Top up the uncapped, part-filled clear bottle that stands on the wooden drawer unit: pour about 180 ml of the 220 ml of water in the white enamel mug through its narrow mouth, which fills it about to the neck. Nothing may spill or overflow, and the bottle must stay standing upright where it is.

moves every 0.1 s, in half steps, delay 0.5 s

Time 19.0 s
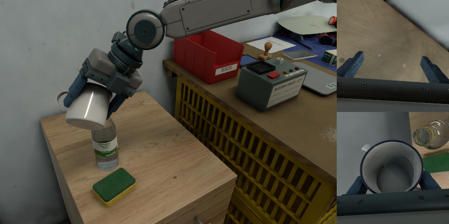C535 R458582366441579484571561535081e577508376 L559535129462589476416478549110e647529185

hold
hold
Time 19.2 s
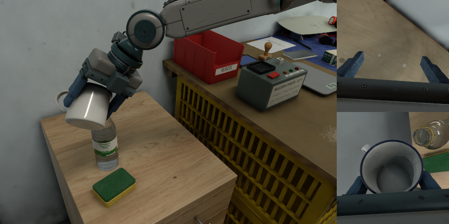C535 R458582366441579484571561535081e577508376 L559535129462589476416478549110e647529185

hold
hold
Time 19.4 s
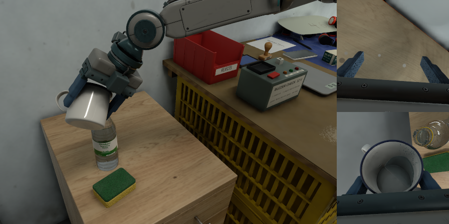C535 R458582366441579484571561535081e577508376 L559535129462589476416478549110e647529185

hold
hold
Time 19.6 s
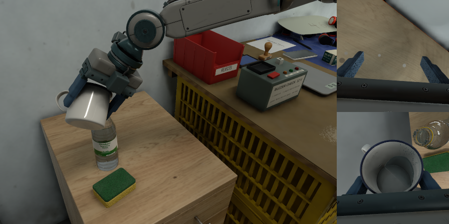C535 R458582366441579484571561535081e577508376 L559535129462589476416478549110e647529185

hold
hold
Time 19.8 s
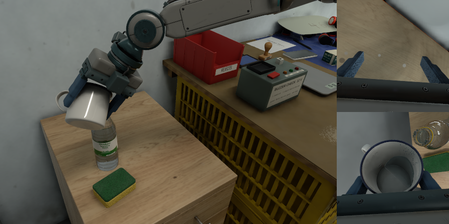C535 R458582366441579484571561535081e577508376 L559535129462589476416478549110e647529185

hold
hold
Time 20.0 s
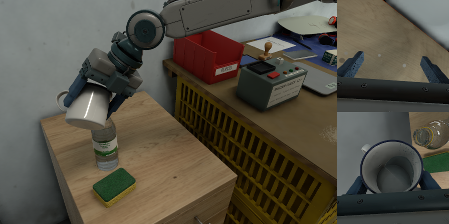C535 R458582366441579484571561535081e577508376 L559535129462589476416478549110e647529185

hold
R504496500504500500500
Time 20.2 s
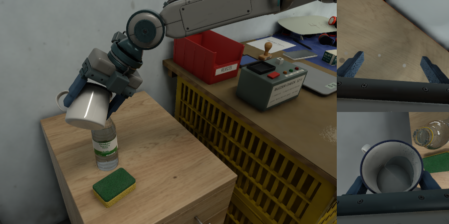C535 R458582366441579484571561535081e577508376 L559535129462589476416478549110e647529185

R503498498509500499500
R502502496518500498500
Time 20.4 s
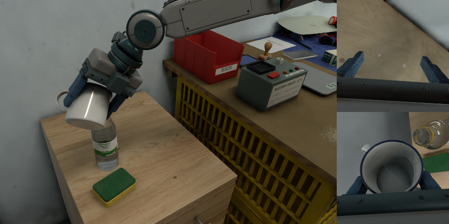C535 R458582366441579484571561535081e577508376 L559535129462589476416478549110e647529185

R502506496527500497500
R502508496536500497500
